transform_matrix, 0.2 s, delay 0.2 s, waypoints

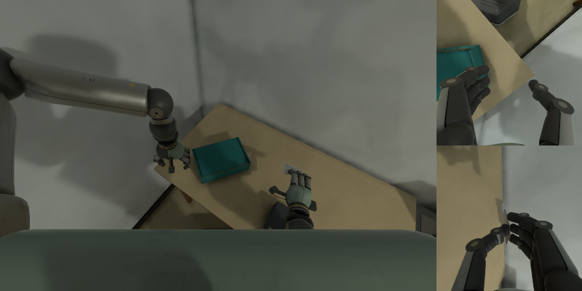R 366 -298 180, 87 -32 -37, 33 -15 93, 0, tips 0 -8 144, 23 6 145, 0 7 146, -23 4 146. L 424 180 181, 1 10 -100, -15 98 9, 69, tips 0 45 145, 23 -43 146, 0 -42 146, -23 -43 147. Base. Head 0 57. Camera 119 2 776, 55 0 -84, 0 -100 0
right matrix: 0.354 0.334 0.873 0.366 0.935 -0.149 -0.322 -0.298 0.023 0.931 -0.366 0.180; gripper: 0.000; thumb: 0.000 -0.008 0.144; index: 0.023 0.006 0.145; middle: 0.000 0.007 0.146; ring: -0.023 0.004 0.146
left matrix: -0.989 -0.147 0.014 0.424 -0.145 0.985 0.096 0.180 -0.028 0.093 -0.995 0.181; gripper: 0.069; thumb: 0.000 0.045 0.145; index: 0.023 -0.043 0.146; middle: 0.000 -0.042 0.146; ring: -0.023 -0.043 0.147
base: 0.000 0.000 0.000
head: 0.000 0.995

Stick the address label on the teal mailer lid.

right matrix: 0.354 0.336 0.873 0.369 0.935 -0.150 -0.322 -0.300 0.023 0.930 -0.368 0.178; thumb: 0.000 -0.005 0.143; index: 0.023 0.005 0.145; middle: 0.000 0.003 0.144; ring: -0.023 0.003 0.145
left matrix: -0.989 -0.145 0.010 0.427 -0.143 0.985 0.100 0.178 -0.025 0.098 -0.995 0.179; gripper: 0.071; index: 0.023 -0.044 0.146; middle: 0.000 -0.043 0.146
